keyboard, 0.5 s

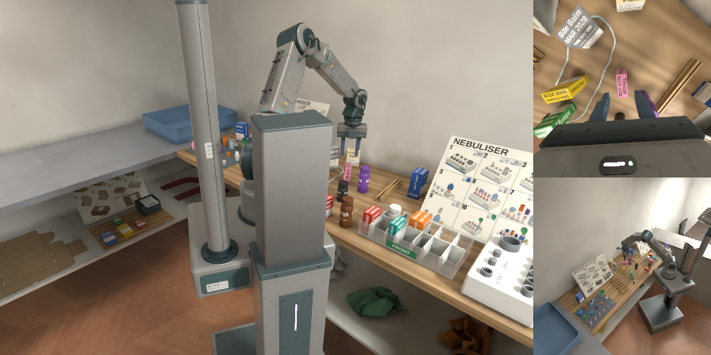R 326 514 1182, 0 100 0, 98 0 -19, 44. Base. Camera 1450, -1 46 89, 100 2 0

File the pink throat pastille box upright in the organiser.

> f3 w1
